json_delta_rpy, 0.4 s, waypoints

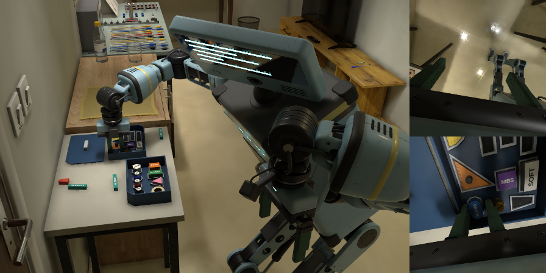R 461 -477 804, 0 0 -100, -98 20 0, 28. L 297 362 1095, 0 0 -100, 0 -100 0, 110. Base. Camera 636 839 1641, -32 -80 -52, -93 37 0

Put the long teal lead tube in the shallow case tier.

{"right": {"position": {"x": 1.6, "y": 6.7, "z": 36.1}, "rotation": {"roll": -0.1, "pitch": 0.1, "yaw": 0.0}, "grip": 0.33}, "left": {"position": {"x": 0.0, "y": -0.1, "z": 0.0}}}
